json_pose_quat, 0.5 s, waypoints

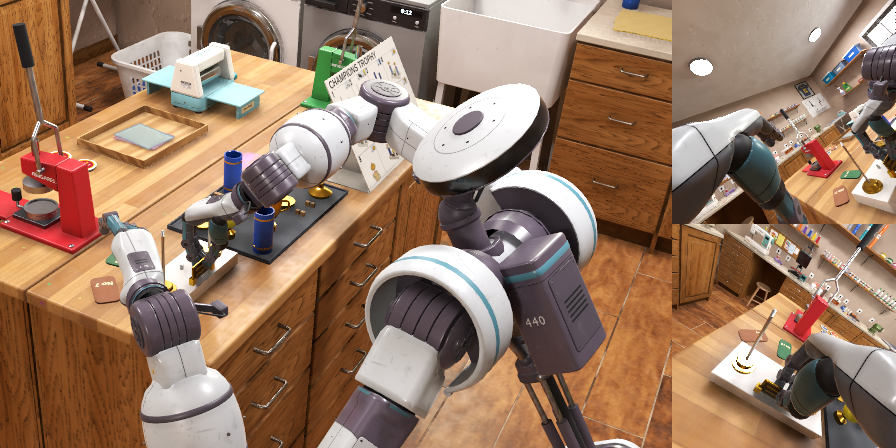R 647 148 69, 7 1 -100, 98 16 7, 0, tips 21 49 152, 34 66 154, 7 66 153. L 565 430 223, 69 -31 -66, -60 28 -75, 119, tips 21 14 152, 30 -130 154, 6 -130 154. Base. Camera -403 1302 1081, 47 -73 -51, -81 -58 8
{"right": {"position": [0.647, 0.148, 0.069], "rotation": [0.023, 0.647, 0.762, 0.028], "gripper": 0.000, "thumb": [0.021, 0.049, 0.152], "index": [0.034, 0.066, 0.154], "middle": [0.007, 0.066, 0.153]}, "left": {"position": [0.565, 0.430, 0.223], "rotation": [0.226, -0.492, 0.766, -0.347], "gripper": 0.119, "thumb": [0.021, 0.014, 0.152], "index": [0.030, -0.130, 0.154], "middle": [0.006, -0.130, 0.154]}, "base": [0.000, 0.000, 0.000]}

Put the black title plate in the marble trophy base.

{"right": {"position": [0.647, 0.148, 0.064], "thumb": [0.024, 0.078, 0.139], "index": [0.030, 0.050, 0.147], "middle": [0.007, 0.052, 0.146]}}
